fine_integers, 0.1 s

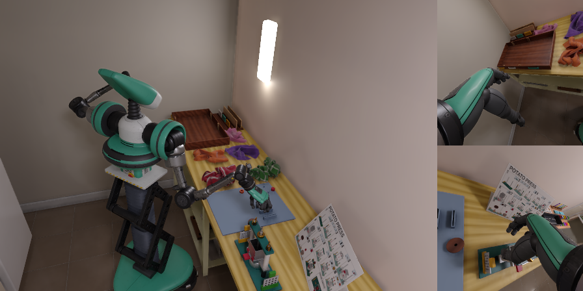R 86 -679 1052, 0 0 -100, 22 -98 0, 41, tips 15 19 124, 23 75 125, 6 76 125, -10 40 65, -21 39 59. L 394 314 1250, 0 0 -100, -100 0 0, 96, tips 15 12 123, 21 -106 124, 4 -106 125, -13 -107 122, -28 -104 102. Base. Camera -960 -1010 2044, 75 41 -52, 50 -86 4
8584,-67860,105215,31204,3508,-23,4148,1539,1932,12393,2327,7522,12518,637,7638,12508,-966,4032,6536,-2114,3908,5919,39391,31378,125014,22212,-22213,23,9600,1506,1199,12309,2111,-10566,12424,396,-10620,12530,-1255,-10690,12154,-2813,-10439,10221,0,0,0

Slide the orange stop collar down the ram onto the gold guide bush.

12737,-64836,102890,31174,3746,-33,4467,1481,1686,12431,2378,7665,12572,638,7646,12558,-969,4032,6513,-2125,3868,5984,39388,31365,125013,22203,-22208,29,9600,1504,1199,12309,2111,-10566,12424,396,-10620,12530,-1256,-10691,12154,-2814,-10439,10221,2,1,2
